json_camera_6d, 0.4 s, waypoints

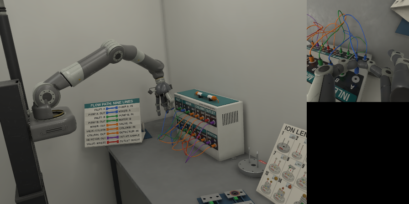R 98 49 1759, 29 96 -5, -38 16 91, 0, tips 0 -13 158, 30 94 176, 0 8 160, -30 94 176. Base. Camera 689, -11 -96 -25
{"arm": {"position": [0.098, 0.049, 1.759], "rotation": [-0.877, 0.245, -0.413, -0.382, 0.165, 0.909], "gripper": 0.000, "thumb": [0.000, -0.013, 0.158], "index": [0.030, 0.094, 0.176], "middle": [0.000, 0.008, 0.160], "ring": [-0.030, 0.094, 0.176]}, "base": [0.000, 0.000, 0.000]}

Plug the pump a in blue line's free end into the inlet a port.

{"arm": {"position": [0.101, 0.050, 1.758], "rotation": [-0.874, 0.254, -0.415, -0.383, 0.167, 0.908], "gripper": 0.000, "thumb": [0.000, -0.009, 0.156], "index": [0.030, 0.096, 0.176], "middle": [0.000, 0.003, 0.157], "ring": [-0.030, 0.096, 0.176]}, "base": [0.000, 0.000, 0.000]}
